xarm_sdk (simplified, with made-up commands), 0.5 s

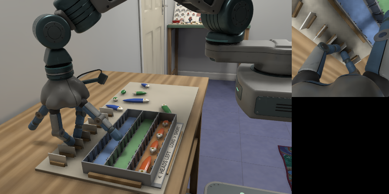R 573 347 42, -3 0 -100, 2 100 0, 8, tips 0 -13 158, 124 0 138, 0 14 157, -124 0 138. Base. Camera 235 796 370, 28 -88 -39, -96 -29 -4
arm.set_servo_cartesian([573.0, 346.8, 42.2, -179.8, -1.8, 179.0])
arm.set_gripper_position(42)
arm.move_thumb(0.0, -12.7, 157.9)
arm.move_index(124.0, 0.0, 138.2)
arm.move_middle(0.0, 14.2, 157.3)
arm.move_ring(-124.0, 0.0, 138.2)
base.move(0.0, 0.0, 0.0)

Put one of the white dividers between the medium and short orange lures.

arm.set_servo_cartesian([573.3, 347.3, 39.4, -179.8, -1.8, 179.1])
arm.set_gripper_position(0)
arm.move_thumb(0.0, -7.7, 157.3)
arm.move_index(122.0, 0.0, 140.2)
arm.move_middle(0.0, 8.6, 156.0)
arm.move_ring(-122.0, 0.0, 140.2)
